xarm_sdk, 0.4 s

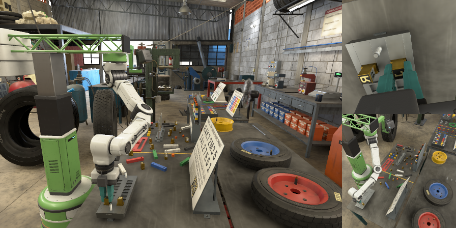R 457 -584 63, 0 0 -100, -100 -1 0, 17. Base. Camera 742 -1265 588, -5 97 -25, 100 5 1
arm.set_servo_cartesian([457.2, -583.9, 62.8, -180.0, -0.3, -89.5])
arm.set_gripper_position(157)
base.move(0.0, 0.0, 0.0)

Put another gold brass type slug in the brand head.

arm.set_servo_cartesian([456.6, -583.7, 63.2, -180.0, -0.3, -89.5])
arm.set_gripper_position(293)
